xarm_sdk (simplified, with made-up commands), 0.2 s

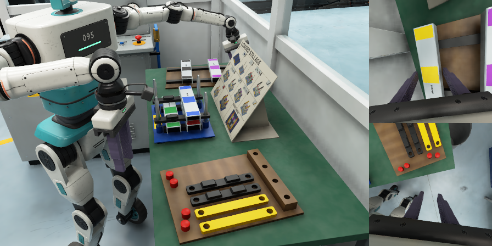R 500 -260 1037, 0 0 -100, 32 -95 0, 41. L 379 813 872, 28 19 -94, -78 -52 -34, 75. Base. Camera 970 -678 1539, -46 70 -55, 85 53 -4
right.set_servo_cartesian([500.1, -259.6, 1037.4, -179.9, -0.1, 18.4])
right.set_gripper_position(274)
left.set_servo_cartesian([379.4, 813.0, 872.0, -160.2, 0.0, -56.2])
left.set_gripper_position(496)
base.move(0.0, 0.0, 0.0)

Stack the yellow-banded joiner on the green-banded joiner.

right.set_servo_cartesian([500.1, -259.7, 1037.4, -179.9, -0.1, 18.4])
left.set_servo_cartesian([379.4, 813.0, 863.0, -160.2, 0.1, -56.2])
